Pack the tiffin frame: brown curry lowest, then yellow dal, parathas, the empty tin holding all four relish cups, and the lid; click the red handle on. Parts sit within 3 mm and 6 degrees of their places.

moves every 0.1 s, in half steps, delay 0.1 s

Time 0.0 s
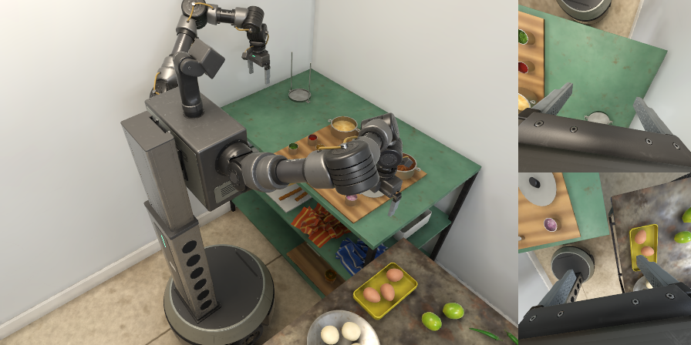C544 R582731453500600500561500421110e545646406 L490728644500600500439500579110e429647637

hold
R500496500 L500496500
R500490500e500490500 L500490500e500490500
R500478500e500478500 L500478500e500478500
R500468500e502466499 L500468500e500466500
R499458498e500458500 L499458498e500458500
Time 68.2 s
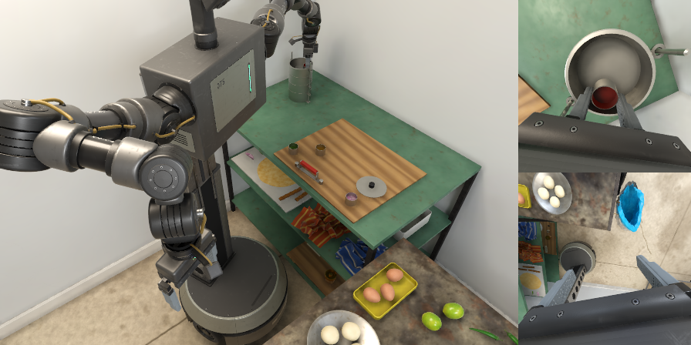C544 R460675353500600500448500415110e403589371 L551744694500600501516499599043e522636649

hold
L500502500500500500510
L500502500500500500505
hold
hold
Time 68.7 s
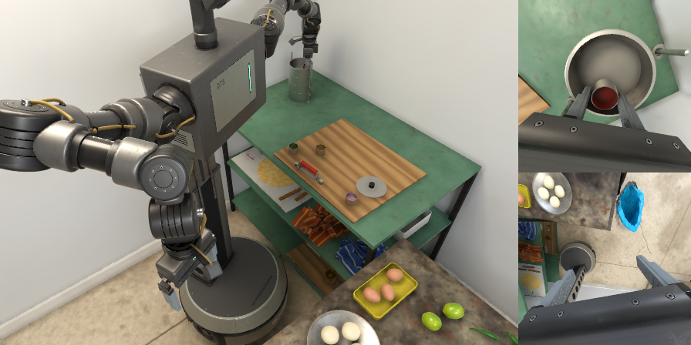C544 R460675353500600500448500415110e403589371 L551744694500600500516500599048e522636649

L500486500
L500460500
L497430497
L497402490
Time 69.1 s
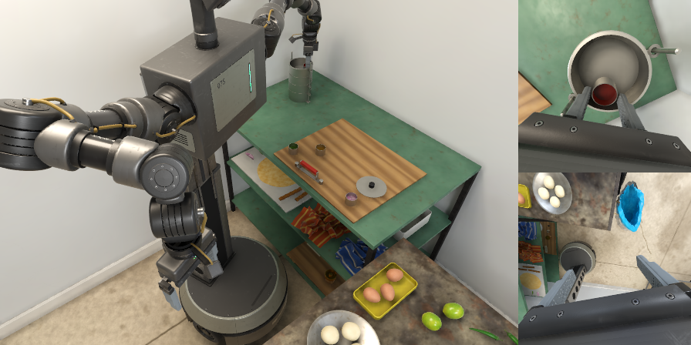C544 R460674353500600500448500415110e403589371 L551740694500600500516500599048e521634650

L490406464500500500509
L485436424
L480472391
L477494378
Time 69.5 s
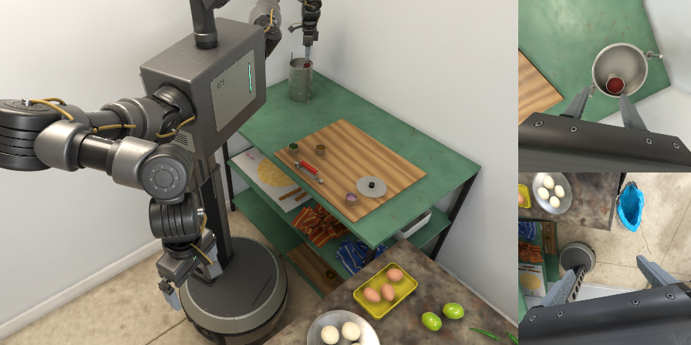C544 R460675353500600500448500415110e403589371 L549725685500600501516499599057e512619649

L477512378
L478532379
L478546382497500500500
L480554383e485528507
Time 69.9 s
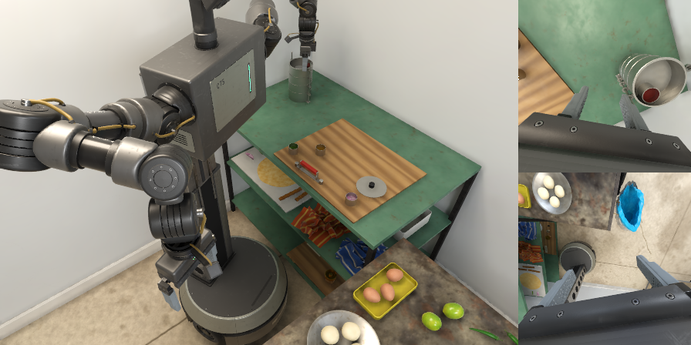C544 R460675353500600500448500415110e403589371 L544728661500600501516499599057e501614649

L479554386
L479554386
L478554388
L478554388
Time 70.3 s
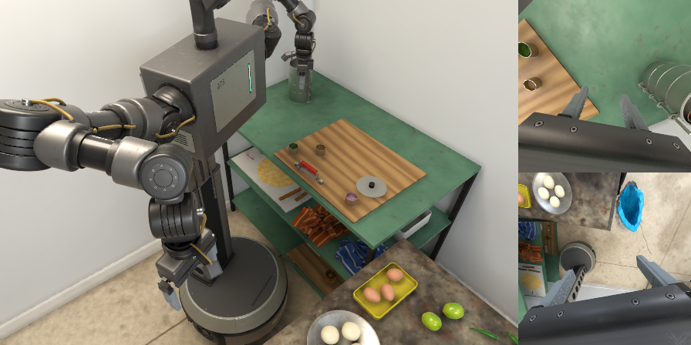C544 R460674353500600500448500415110e403589371 L539739639500600500516500599057e501620651

L479554386e551554504
L481554388
L481554388
L480554391e627552476
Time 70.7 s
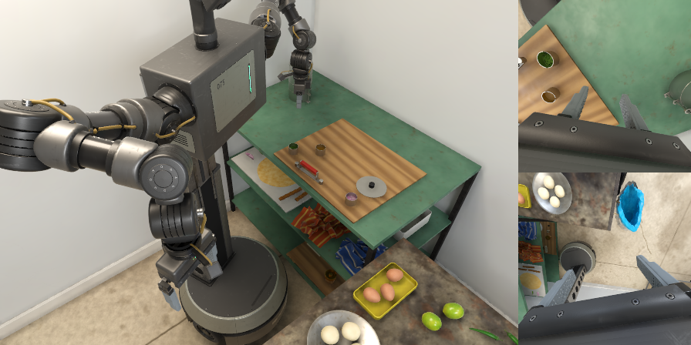C544 R460675353500600500448500415110e403589371 L535749618500600500516500599057e511630651

L481554388e657556453
L478554388e668572435
L479552389e648590421
L479550395e616602420
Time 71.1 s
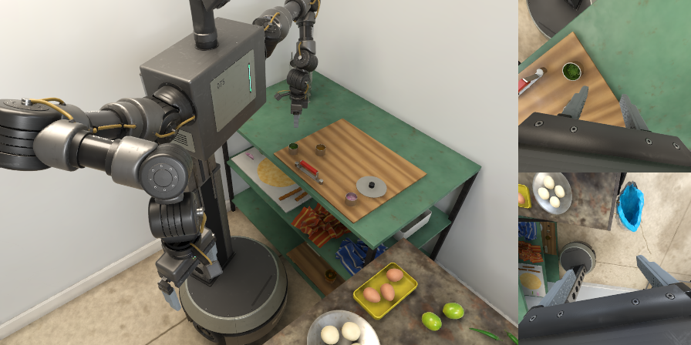C544 R460674353500600500448500415110e402589371 L530760596500600500516500599057e539642643

L482544408e578598434
L483532431
L492518460
L497508481
